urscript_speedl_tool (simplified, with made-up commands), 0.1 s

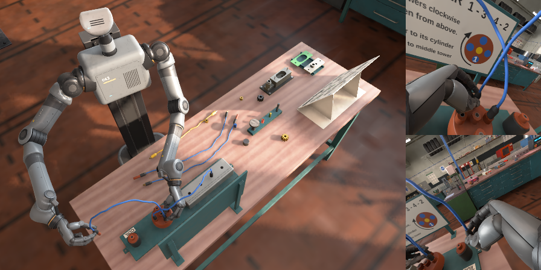R -479 1217 335, 88 45 15, 17 0 -98, 10, tips 16 24 124, 24 52 123, 6 49 123, -14 43 56. L -196 1307 433, -53 50 -68, -77 6 64, 9, tips 15 -31 124, 25 -58 125, 6 -55 124, -14 -43 56. Base. Camera 2282, -2 83 55, 100 3 0

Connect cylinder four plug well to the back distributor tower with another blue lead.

right: speedl(in_tool([0.029, -0.101, 0.058, -0.09, 0.00, 0.02]), a=5)
right: rq_move(255)
right: set_thumb([0.012, -0.003, 0.001])
right: set_index([0.000, 0.000, 0.000])
right: set_middle([0.000, 0.000, 0.000])
right: set_ring([0.000, 0.000, 0.000])
left: speedl(in_tool([0.000, 0.000, 0.000, 0.00, 0.00, 0.00]), a=5)
left: rq_move(237)
left: set_thumb([0.000, 0.070, 0.010])
left: set_index([0.000, -0.042, 0.012])
left: set_middle([0.000, -0.051, 0.021])
left: set_ring([0.000, 0.000, 0.000])
set_base([0.000, 0.000, 0.00])
